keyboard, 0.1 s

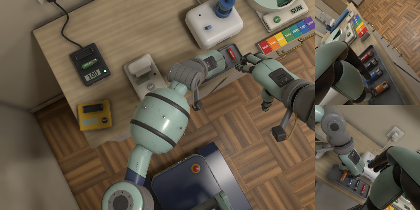R 232 696 143, 0 100 0, -48 0 88, 96, tips 15 -12 123, 21 106 124, 4 106 125, -13 107 122. L 154 879 234, -6 98 18, -89 3 -46, 9, tips 15 -30 125, 15 -64 126, 7 -43 74, -10 -40 66. Camera 930, 0 99 14, 100 0 0

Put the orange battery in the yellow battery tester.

L> x1
